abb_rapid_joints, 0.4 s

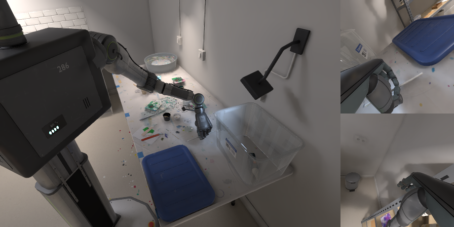R joints 43 94 134 -87 93 -124, 448 -407 684, 0 0 -100, 100 0 0, 114, tips 18 -13 147, 25 124 148, 5 125 149, -15 125 145, -33 123 122. L joints -7 45 71 88 -61 -85, 388 577 31, 0 0 -100, -61 79 0, 0, tips 21 -46 128, 23 -63 129, 8 -53 77, -11 -49 69, -26 -48 63. Torso joints 924. Camera 624 -282 903, -36 71 -60, 91 41 -7
T_ROB_R: MoveAbsJ [42.7,93.7,134.3,-86.7,93.0,-124.0], vmax, fine, tool0;
T_ROB_R: g_MoveTo 114.2;
T_ROB_R: Set_thumb [17.7,-12.7,147.0];
T_ROB_R: Set_index [25.1,124.1,148.4];
T_ROB_R: Set_middle [4.7,124.6,149.1];
T_ROB_R: Set_ring [-14.9,125.1,144.7];
T_ROB_R: Set_little [-33.2,123.0,122.4];
T_ROB_L: MoveAbsJ [-7.4,45.2,71.3,88.1,-61.2,-85.2], vmax, fine, tool0;
T_ROB_L: g_MoveTo 0.0;
T_ROB_L: Set_thumb [20.7,-45.7,127.7];
T_ROB_L: Set_index [22.8,-63.3,129.4];
T_ROB_L: Set_middle [7.5,-52.5,77.4];
T_ROB_L: Set_ring [-11.5,-48.8,69.3];
T_ROB_L: Set_little [-25.5,-48.2,62.7];
Set_torso [924.1];

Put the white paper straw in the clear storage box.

T_ROB_R: MoveAbsJ [42.8,93.7,134.3,-86.8,93.0,-124.0], vmax, fine, tool0;
T_ROB_R: Set_little [-33.4,123.0,122.4];
T_ROB_L: MoveAbsJ [-8.2,46.5,73.7,88.7,-61.4,-83.2], vmax, fine, tool0;
T_ROB_L: Set_thumb [20.9,-48.7,126.4];
T_ROB_L: Set_index [23.3,-60.5,127.9];
T_ROB_L: Set_middle [7.5,-52.7,77.0];
T_ROB_L: Set_ring [-12.5,-50.9,68.3];
T_ROB_L: Set_little [-25.2,-48.4,62.6];
